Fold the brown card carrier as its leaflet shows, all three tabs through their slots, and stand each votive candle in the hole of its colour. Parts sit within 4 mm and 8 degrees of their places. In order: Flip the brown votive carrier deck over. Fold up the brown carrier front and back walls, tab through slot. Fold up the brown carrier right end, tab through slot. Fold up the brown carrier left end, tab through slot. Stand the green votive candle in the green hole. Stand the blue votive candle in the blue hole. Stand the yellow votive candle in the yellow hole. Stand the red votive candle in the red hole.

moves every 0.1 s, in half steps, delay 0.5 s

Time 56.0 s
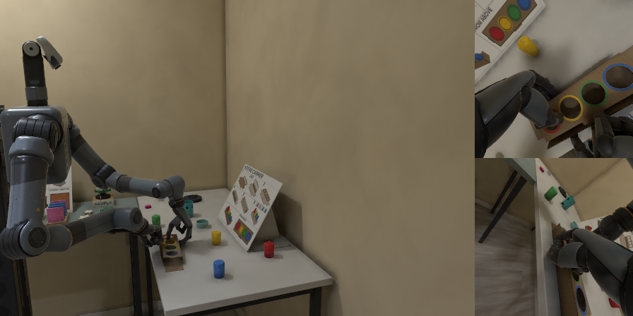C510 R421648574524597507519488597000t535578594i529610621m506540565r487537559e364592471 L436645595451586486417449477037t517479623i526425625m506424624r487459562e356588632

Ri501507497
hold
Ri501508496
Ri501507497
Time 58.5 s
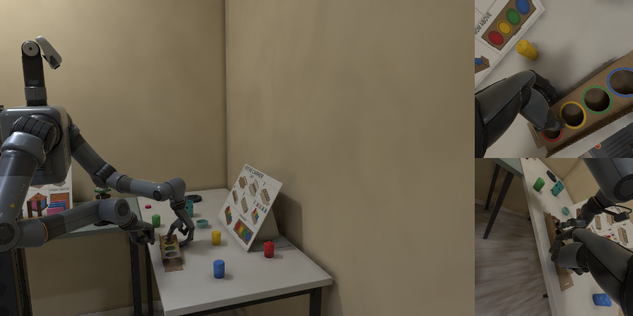C510 R417638552512599496545498589000t535578594i530610620m506540565r487537559e351585460 L438647595454588488415452478041t515489624i525432624m506431624r487459560e357588631

R521494478489530521500 Lt503474497i500501500
R521494478489530521500 Lt503474496i500501500r500500498
R521494478490530520500 Lr500500499
R524494477488530519500 L498524506t502490500i501493502m500494502r500502509
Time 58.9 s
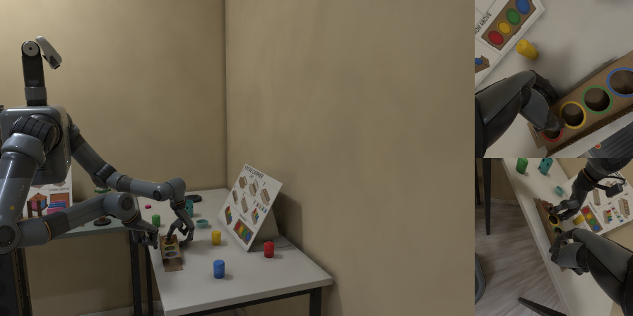C510 R419636546495599488563512577000t535578594i530610621m506540565r487537559e351588465 L438647595454588488415452478038t515488624i525434623m506433623r487458559e357588631

R526494478488530519500 Lt503488500
R526496481490530520500 Lt503486500
R526496478490530520500 Lt503483499i500497500
R526494478490530520500 Lt504480498i500496500m500498500
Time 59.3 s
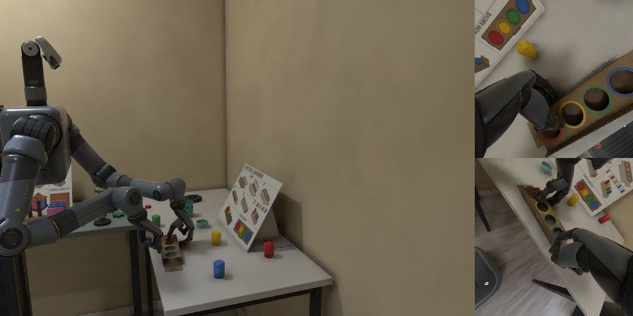C510 R422635540478596484576528559000t535578594i530610621m506540565r487537559e354592470 L438647595453588488415452478037t515488624i525435623m506434622r487458557e357588631

R526494481490528520500 Lt504478498i500495500
R518498490492516512500 Lt504476498m500498501
R508500498 Lt504474497i500496501
Lt505472497
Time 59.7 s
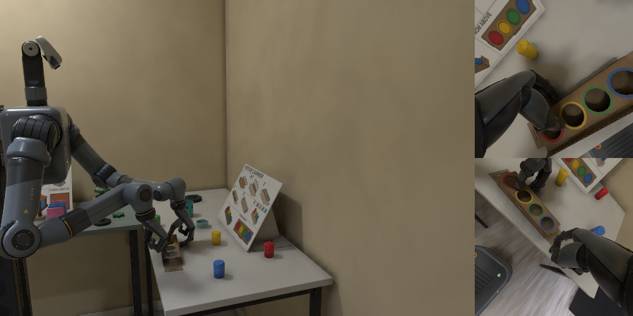C510 R426633535461591484582542538000t535578594i530610621m506540565r487537559e360595476 L439648595454588488415452478043t515490624i525431625m506430624r487460566e357588631

Lt505471496i500496501
Lt505469495
L500526504t505468494i500496500
Lt506467494
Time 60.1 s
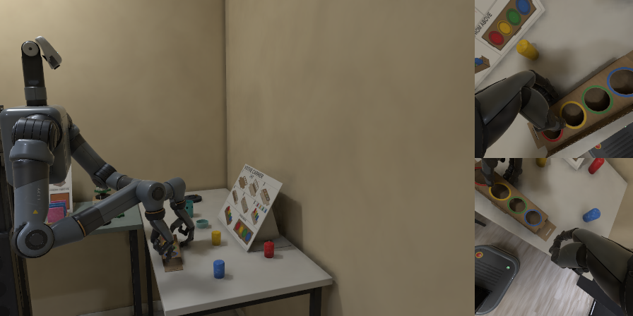C510 R429632532449585486582553522000t535578594i530610621m506540565r487537559e365596479 L438647595454588488415452478044t515489624i526429624m506428624r487460566e357588631

Lt506466493
R508504503 Lt506464492
R511506502 Lt507464491m500500499
R511506502 Lt507463491i500498501
Lm500501500
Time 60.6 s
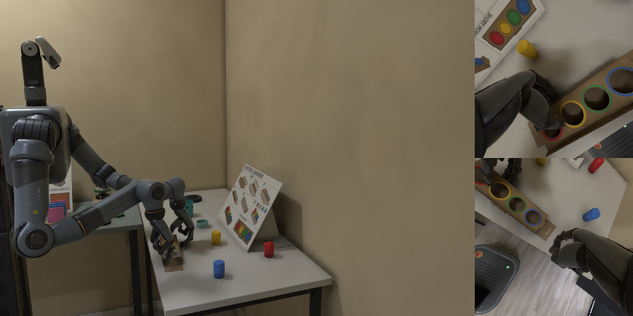C510 R429631532449585486582553523000t535578594i530610621m506540565r487537559e365596479 L438647595454588488415452478043t515487624i526427624m506427625r487460566e357588631

Lt507463490i500499501
hold
R506508502 L501526506502498494500t507463489i500499500
R505524503 L503522507505498484500t507463489
R502540504499502502500 L504518505507500478500t507463489i500500499
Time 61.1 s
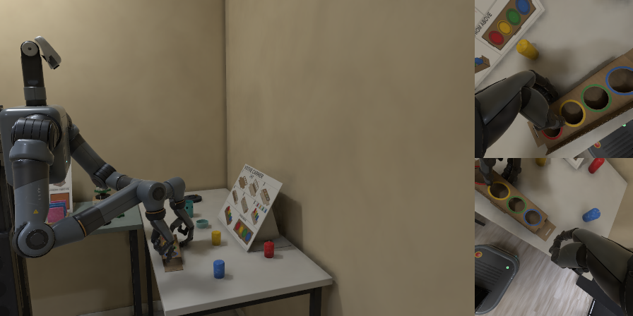C510 R429632532449585486582553523000t535578594i530610621m506540565r487537559e365596480 L438647595454588488415452478041t516485624i526427625m506428625r487460566e357588631

R502544504 L504520505505500482500i500502500
R505540503
R507536504 Lt506467490i500501500
R506532506
R502518511 Lt506468491
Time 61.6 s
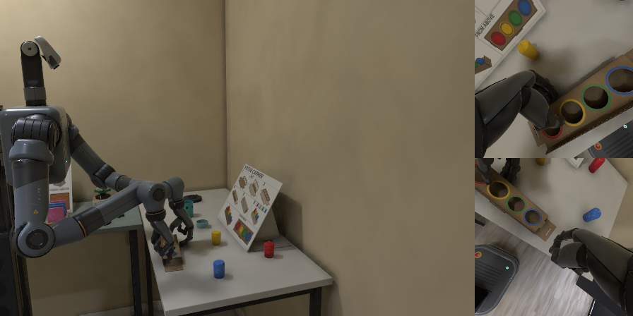C510 R429635532449585486582553522000t535578594i530610621m506540565r487537559e364596480 L438646595458590490413457477041t516484624i526426625m506428625r487460566e354589633

R504502500 L506504502499500502500t506469492
Ri500503499 Lt506470492
Ri500503499 Lt504479494
Ri500503499 Lt502487496i500501500
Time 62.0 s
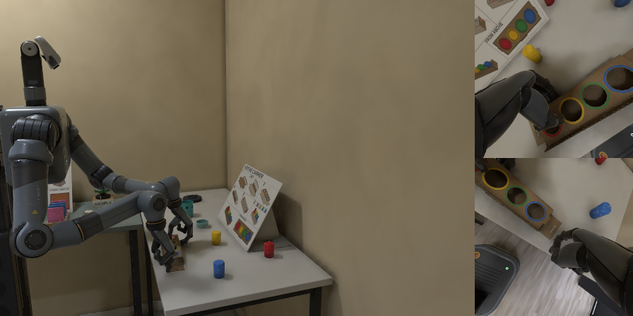C510 R429642533449585486582553522000t535578594i529609621m506540565r487537559e363596480 L438646595462592490411461478036t516481623i526428625m506428625r487460566e353589633

Lt502489497m500501499
R502504504i500503499 L501518503502500497500t501492498
R499510513 L500534507503498495500t501495499i500502500
R492516523 L498548511504498493500t501497500
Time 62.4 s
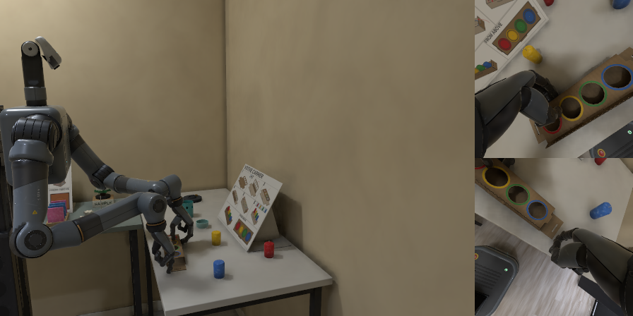C510 R430642533450585486582552522000t535578594i529608621m506540565r487537559e363596480 L439644595460591489412459478022t519466621i526427625m506427625r487460566e354589633

R489516528i500503499 L495552511t501497500
R489516531 L491552511503500499500t500497500
R491516532502494508500i500503499 Lt501496500
R492514531 L492542512501498498500t502492499
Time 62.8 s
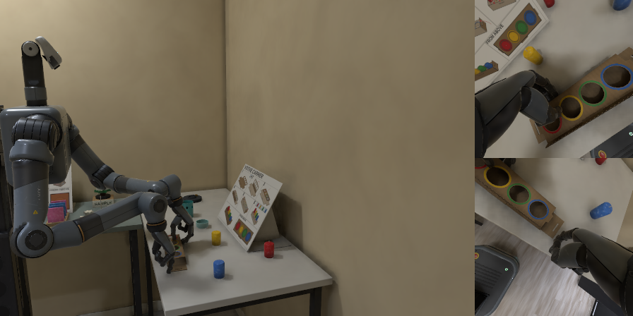C510 R430642533449585486582552521000t535578594i529609621m506540565r487537559e363596480 L439644595462592490411461478022t519466621i526427625m506428624r487460566e353589633

R492504523 L495530511
R491494521i501506497 Lt504486499
R494486520 Lt505485499
R498480522i500504498 L494528501t506484499
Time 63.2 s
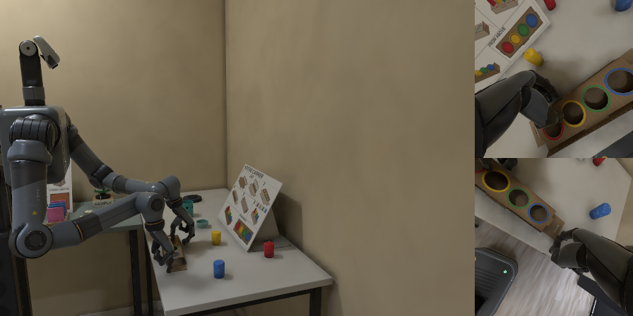C510 R429643535452587487585550518000t535578594i529608621m506540565r487537559e363597482 L439646595464593491410463478035t516480624i526428625m506428624r487460566e353589633

R496476528 L493528500t507482498
R493480529 Lt508481498
R499498509 Lt509481498
R505522484506492502500 L494528501t509481498
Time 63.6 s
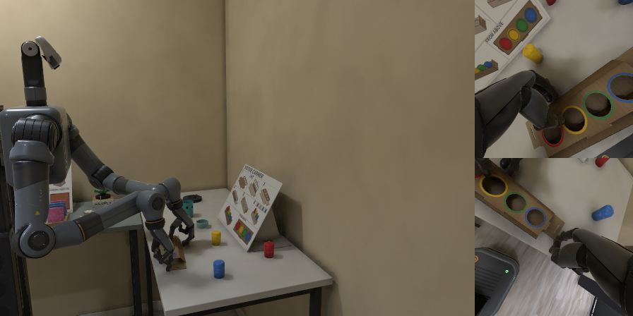C510 R428642537450585485583552518000t535578594i530610620m506540565r487537559e364597483 L439647596463593491410462477039t513484624i526428625m506428624r487460566e353589633

R506542468508494491500 Lt510480497
R502548471509496479500
R491536492508498472500i500498501 L495528497t509479497
R485524516507500474500 Lt509478496
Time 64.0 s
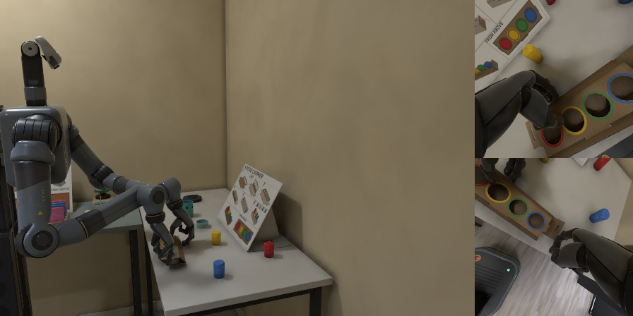C510 R427637539450585486583552519000t535578594i530610620m506540565r487537559e364598483 L439647596463593491410462477038t513483624i526428625m506428624r487460566e353589633

R487506527505500484500i500498501
R493488526i500497501 Lt509478496
R496480533502498501500i500498501
R495482534i500498501 Lt510477496
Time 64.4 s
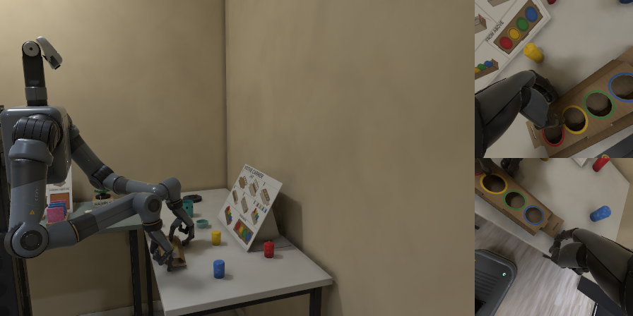C510 R428644535460591489588542524000t535578595i530612619m506540565r487538559e355595477 L439647597463592491410462477038t515483624i526428625m506428624r487460566e353589633

R495490534
R497498531 L498528499t511476495
R498500529
R495500534i500501500 Lt511475495
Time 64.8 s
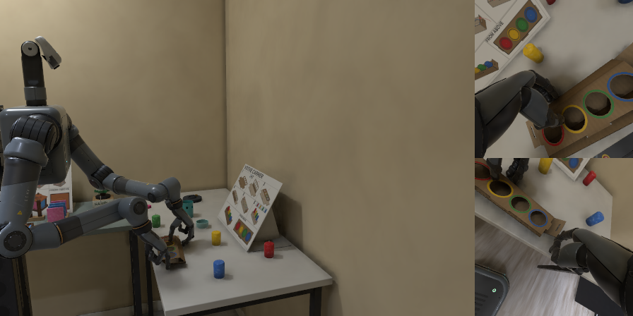C510 R425643539470595492592531524000t535578595i530610620m506540565r487537559e351595477 L439647596463592491410462477038t515482624i526428625m506428624r487460566e353589633

R495500534i500502499 Lt512475495
R497500531i500503499 L497528501t513475495
R497500527i500503499 Lt514474495
Ri500504498 Lt514474494
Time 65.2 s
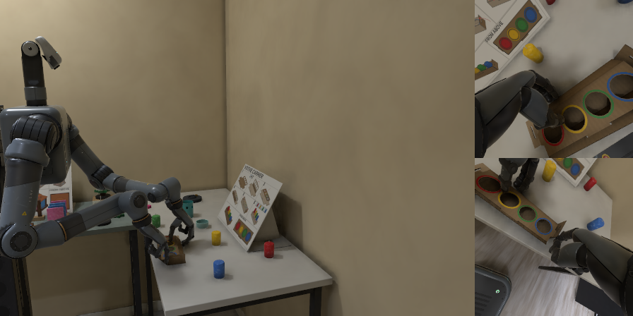C510 R424641543470595491592531522000t535578595i529608622m506540565r487537559e352597481 L439647596463592491410462478038t515482624i526428625m506428624r487460566e353589633

Lt514474494
Ri500504498 Lt515474494
R501500517i501506498
R502500504
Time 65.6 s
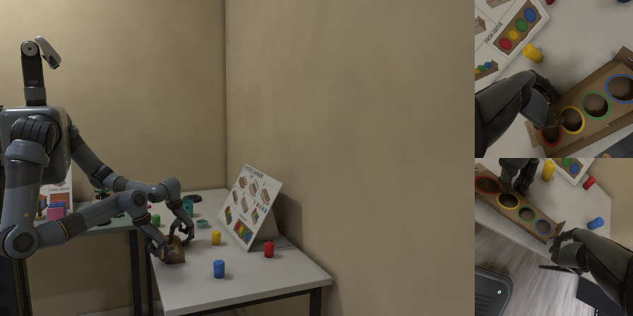C510 R423641546470595492593531520000t535578595i529607622m506540565r487537559e352597482 L439647597463592492410462478037t514481624i526428625m506428624r487460566e353589633

R504498486i501506498 L499530494t515474494
R507492471502494501500
R505484466 Lt514473493
R496474476502492497500i500499500 L499530490
